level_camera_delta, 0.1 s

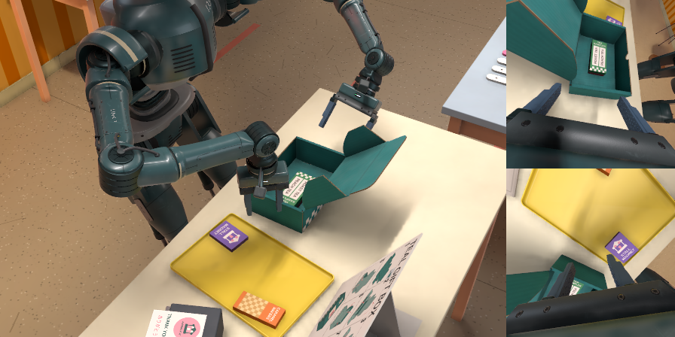R -8 1056 1017, 1 100 0, -99 1 -16, 59. L 199 1060 1288, -48 73 -48, -78 -11 61, 104. Base. Camera 1179, -2 68 74, 100 3 0

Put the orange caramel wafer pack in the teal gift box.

R502500457500481500500 L500500500
